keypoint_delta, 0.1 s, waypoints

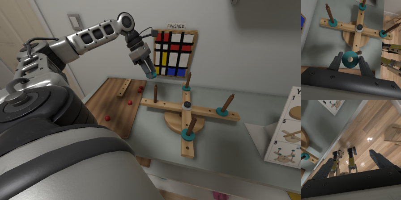R 361 201 -8, 0 100 0, 65 0 -76, 110. L 6 230 453, 48 87 -13, -26 0 -97, 49. Base. Head 49 41. Camera 470, 0 66 75, 100 0 0

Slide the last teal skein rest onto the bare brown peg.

R500500499 L507502485504499510498500491 B500500500
